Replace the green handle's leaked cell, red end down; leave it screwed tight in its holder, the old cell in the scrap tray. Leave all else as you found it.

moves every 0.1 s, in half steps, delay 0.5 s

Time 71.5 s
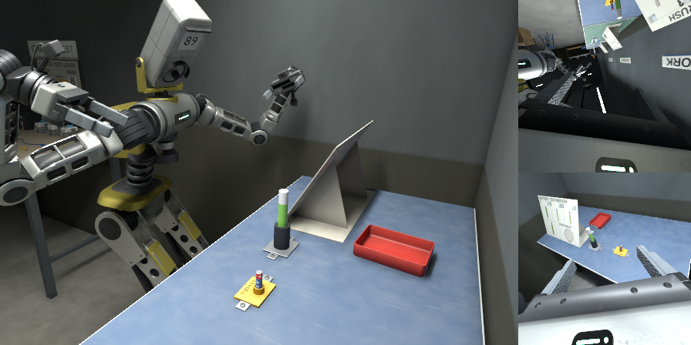C520 R436538413588546511514497401110e361575432 L519534544472517406584458467110e501586612

hold
R500496500 L500496500
R500482500e500482500 L500482500e500482500
R500466500e500466502 L500466500e500466500
R500454500e500456500 L498454500e500456500
R500448500e501450496 L500448500e504450499
R500450500e501452496 L500450500e504452499
R500458500e500460500 L500458500e500458500
R500460500e500460500 L500460500e500460500
R500462500e500462500 L500462500e500462500
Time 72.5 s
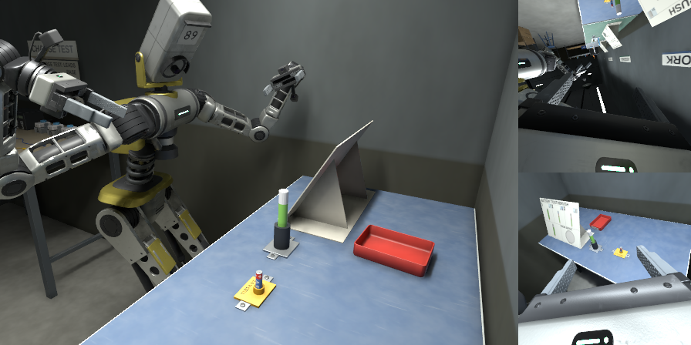C520 R436531413588546511514497401110e361568431 L519527544472517406584458467110e501580612

R500464500e500464500 L500464500e500464500
R500470500e499468504 L500470500e498468500
R500480500e497476508 L500482500e494478501
L500494500
R500500500
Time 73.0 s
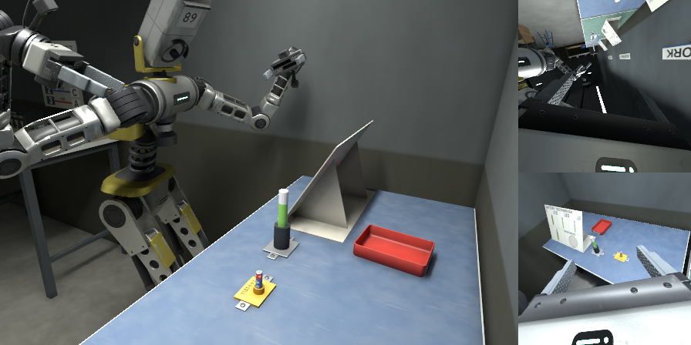C520 R436519413588546511514497401110e361556431 L519515544472517406584458467110e502568612

hold
hold
hold
B502500496
B510500485
